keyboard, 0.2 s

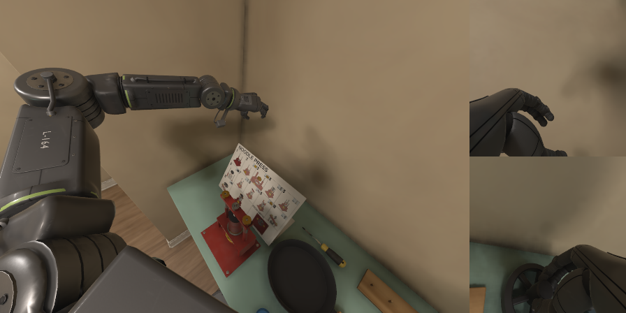R 715 763 -93, 0 100 0, 100 0 -3, 19, tips 13 23 104, 20 55 105, 5 54 105, -8 34 48, -18 34 44. L 73 293 509, 27 79 55, -96 27 8, 41, tips 12 -13 105, 20 -66 106, 5 -66 105, -8 -34 55, -18 -33 50. Base. Camera 801, 0 70 71, 100 0 0

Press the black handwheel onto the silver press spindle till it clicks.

R> a14 r28 w19 q5 x15 L> x1
